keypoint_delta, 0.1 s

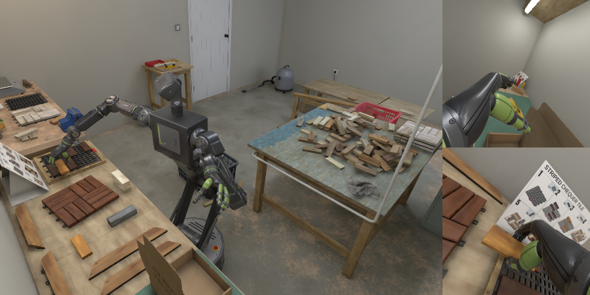R -968 1021 1384, -9 99 -6, -73 -11 -67, 42, tips 15 18 124, 23 74 125, 6 74 125, -10 43 56, -22 42 51. L -40 712 750, -38 34 -86, -80 34 49, 96, tips 15 12 123, 21 -106 124, 4 -106 125, -13 -107 122, -28 -104 102. Base. Camera 1126, 1 54 84, 100 -1 0

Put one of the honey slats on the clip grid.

R461504546504496499526506518t501522495i499489498m500489497r500500500l501499500 L500500500500500500500500500t500500500i500500500m500500500l500500500 B500500500
